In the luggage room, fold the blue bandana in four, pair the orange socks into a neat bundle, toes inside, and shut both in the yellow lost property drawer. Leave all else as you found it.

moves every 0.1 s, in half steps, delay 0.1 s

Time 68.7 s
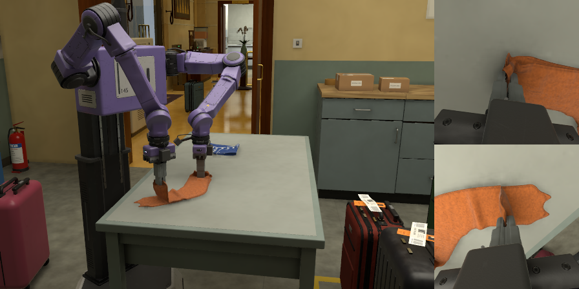C514 R456611578500600500421500439003e415483575 L485625631500600499492499400006e520524692

R581506552500478500500
R578528551500478500500
R571544546500478500500
R558556537502480499500
R543556528502482499521
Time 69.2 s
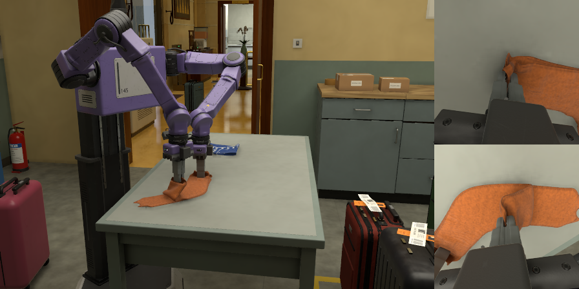C514 R470615587499600500430499428003e425490579 L485625631500600499492499400006e520524692

R529544519501486497500
R518528514503492496521
R516514515507496492500
R517506516511500490500
R522502523515500486500
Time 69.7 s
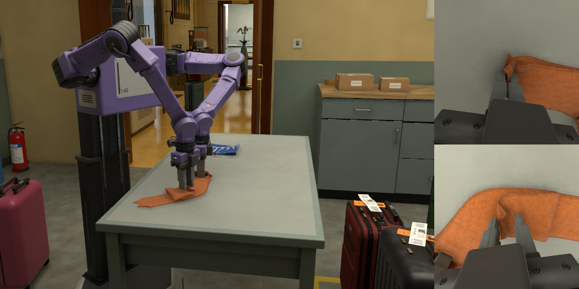C514 R474621591502600503435503424026e428496579 L485625631500600499492499400006e520524692

R526500527517500485500
R529498533518500482500e482518467
R533490535518500482500e482518467
R530476534515500486500e482502477
R527456529e485484492
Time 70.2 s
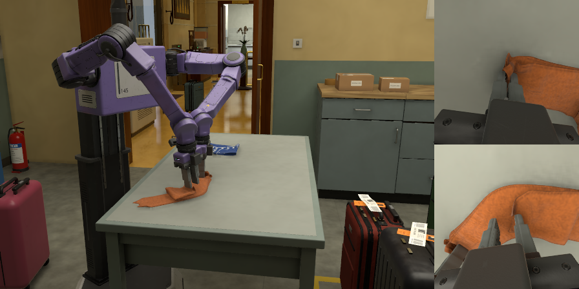C514 R480620596512598514436518426026e425499573 L485625631500600499492499400006e520524692

R518430518e477462498
R509414509e468448498 L500504500
R504428503e470456497
hold
R499482498
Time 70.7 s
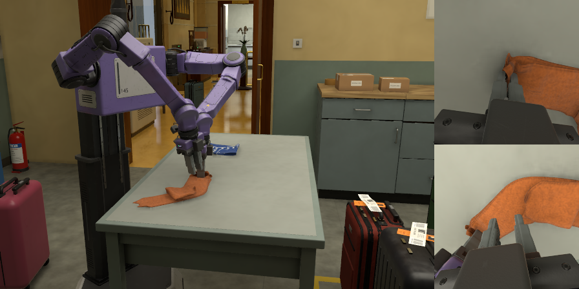C514 R482607599514598516436521426026e420491573 L485625631500600499492499400006e520524692

hold
hold
hold
R481500485497508504538
R458502467496514506500
R427506446495520507500
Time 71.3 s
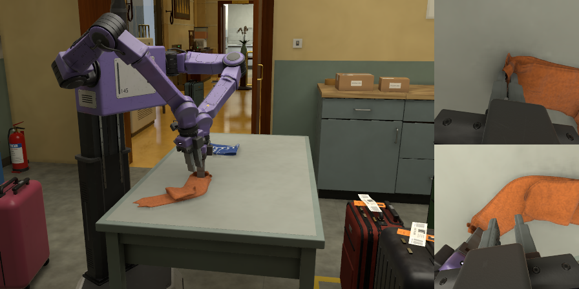C514 R480607598513598515435520427040e419490573 L485625631500600499492499400006e520524692

R404512431493522508500
R389516418493522508500e451468481
R380520412493522508500
R374524410494522510500
R374528410495522509500
